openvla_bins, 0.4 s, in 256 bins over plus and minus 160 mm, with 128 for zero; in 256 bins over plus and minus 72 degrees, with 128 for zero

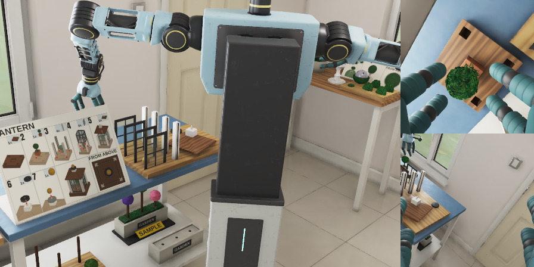R 486 -317 1845, -94 -7 33, 27 -73 63, 112, tips 19 -66 131, 19 66 131, -19 66 131, -19 -66 131. L -439 -90 1840, -21 79 58, 95 31 -8, 40, tips 19 29 131, 19 -28 131, -19 -28 130, -19 28 131. Base. Camera 879, 5 -91 -41

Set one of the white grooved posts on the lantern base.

128 128 128 128 128 128 255 128 128 128 128 128 128 128 128 128 128 128 128 188 97 152 143 99 113 67 128 124 128 128 133 127 128 134 127 128 122 127 128 128 128
